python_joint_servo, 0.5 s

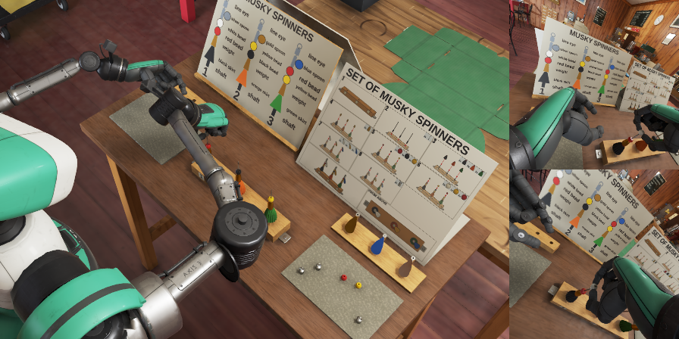R joints 85 4 -84 83 -136 86 -102, 521 116 152, 1 0 -100, 100 0 1, 2, tips 17 34 106, 19 58 108, 7 45 65, -10 41 58, -22 41 52. L joints 17 60 -12 99 101 -41 27, 542 257 178, 12 -86 -50, -99 -13 0, 14, tips 15 -27 124, 15 -68 126, 6 -43 74, -10 -40 66, -21 -39 60. Torso joints 311. Base. Camera -10 -590 1181, 42 43 -80, 72 -69 1
right.servo_j([1.477, 0.075, -1.473, 1.447, -2.372, 1.494, -1.782])
right.gripper.move(0.002)
right.move_thumb(0.017, 0.034, 0.106)
right.move_index(0.019, 0.058, 0.108)
right.move_middle(0.007, 0.045, 0.065)
right.move_ring(-0.010, 0.041, 0.058)
right.move_little(-0.022, 0.041, 0.052)
left.servo_j([0.295, 1.046, -0.202, 1.733, 1.769, -0.719, 0.472])
left.gripper.move(0.014)
left.move_thumb(0.015, -0.027, 0.124)
left.move_index(0.015, -0.068, 0.126)
left.move_middle(0.006, -0.043, 0.074)
left.move_ring(-0.010, -0.040, 0.066)
left.move_little(-0.021, -0.039, 0.060)
torso.move(0.311)
base.move(0.000, 0.000, 0.000)

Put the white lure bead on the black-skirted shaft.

right.servo_j([1.459, 0.077, -1.492, 1.442, -2.388, 1.473, -1.771])
right.gripper.move(0.000)
right.move_thumb(0.018, 0.038, 0.105)
right.move_index(0.019, 0.054, 0.106)
left.move_thumb(0.015, -0.026, 0.124)
left.move_index(0.015, -0.067, 0.126)
left.move_little(-0.021, -0.039, 0.059)
